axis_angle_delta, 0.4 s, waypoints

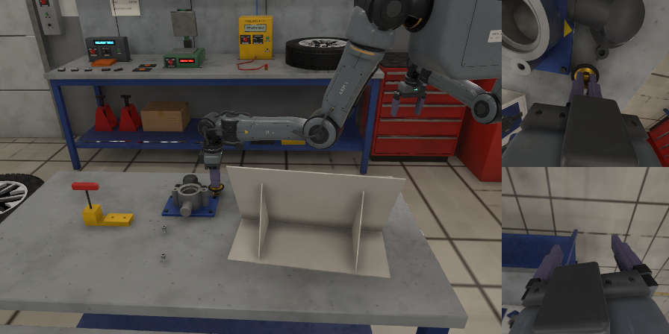R 526 -170 1021, 9 1 -100, 0 -100 -1, 94. L 306 637 907, 0 0 -100, 98 -21 0, 11. Base. Camera -823 692 1554, 87 -14 -47, -17 -99 -2

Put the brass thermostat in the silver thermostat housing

right position: 0.0 0.0 0.0
left position: -3.5 4.5 7.8; rotation: 0.24 -0.22 -0.95 0.9; gripper: 0.0
base: 0.0 0.0 0.0
